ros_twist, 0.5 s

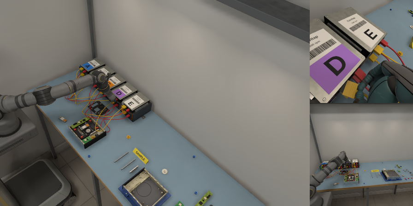R 618 -207 79, 24 38 -89, 5 -92 -38, 0, tips 13 31 90, 16 42 92, 5 37 53. Base. Camera -66 -1083 1203, 56 42 -72, 68 -72 10

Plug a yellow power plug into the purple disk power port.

twist: {linear: {x: -0.009, y: 0.004, z: 0.000}, angular: {x: 0.03, y: 0.11, z: -0.03}}
gripper: {position: 0.000}
thumb: {thumb_x: 0.000, thumb_y: 0.000, thumb_z: 0.000}
index: {index_x: 0.000, index_y: 0.000, index_z: 0.000}
middle: {middle_x: 0.000, middle_y: 0.000, middle_z: 0.000}
cmd_vel: {linear: {x: 0.001, y: 0.000}, angular: {z: 0.001}}
